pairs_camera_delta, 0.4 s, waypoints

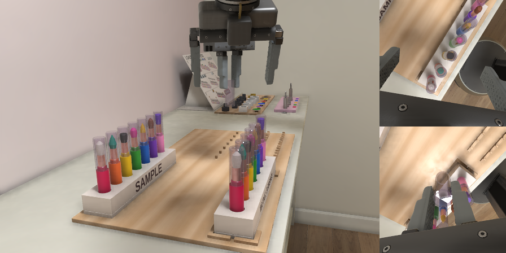R 93 -101 786, 3 97 24, 87 -14 48, 23. L 73 -83 565, 4 78 63, 100 -3 -1, 110. Base. Camera 315, -4 -97 -24

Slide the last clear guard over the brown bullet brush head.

R: position x=+48 y=+25 z=-74 rotation rx=-0.3 ry=+0.0 rz=-0.3 grip=-3 | L: position x=+0 y=+0 z=+0 | base forward=+0 left=+0 turn_left=+0.0
